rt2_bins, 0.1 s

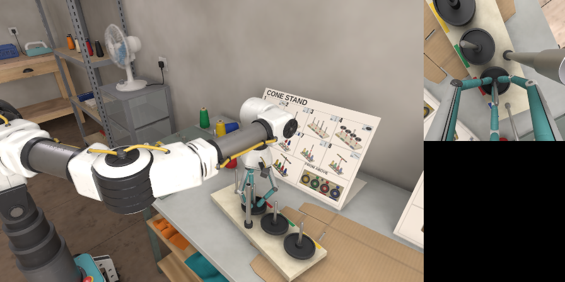R 554 -561 48, -2 1 -100, -41 91 2, 14, tips 0 -12 199, 13 7 199, -11 7 199. Base. Camera 73 -961 630, 55 67 -50, 75 -66 -6

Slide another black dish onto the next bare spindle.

0 128 128 128 128 128 128 227 128 126 128 129 129 128 126 129 128 128 128 128
